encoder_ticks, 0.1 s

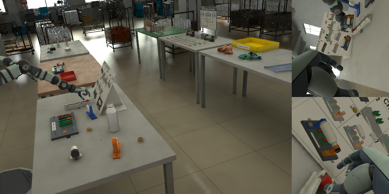R joints 110 -3 -2 68 16 10 18, 720 -261 60, 29 -11 -95, 90 -32 31, 23, tips 13 15 105, 13 64 105, 5 36 62, -8 34 55. L joints 126 60 50 121 19 7 -100, 524 157 173, 47 -5 -88, -43 86 -28, 30, tips 13 -10 105, 13 -68 105, 5 -36 62, -8 -34 55. Torso joints 666. Base. Camera -47 -1965 794, 57 72 -40, 75 -65 -10
3305,2017,2021,2825,2228,2160,2252,23,13,15,105,13,64,105,5,36,62,-8,34,55,3484,2726,2614,3425,2266,2124,913,30,13,-10,105,13,-68,105,5,-36,62,-8,-34,55,666,0,0,2048

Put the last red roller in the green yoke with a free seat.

3278,2022,2019,2807,2225,2170,2253,23,13,15,105,13,64,105,5,36,62,-8,34,55,3483,2726,2614,3424,2265,2123,913,30,13,-10,105,13,-68,105,5,-37,61,-8,-34,55,666,0,0,2048
